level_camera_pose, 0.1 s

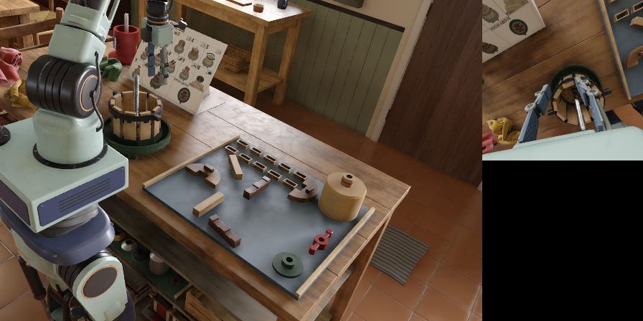R -193 604 1323, 2 100 7, 66 4 -75, 60. Base. Camera 830, 8 56 82, 99 -15 0
R452651581502600507566504425060 B500500500

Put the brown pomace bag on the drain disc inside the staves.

R469651580506599508560503420060
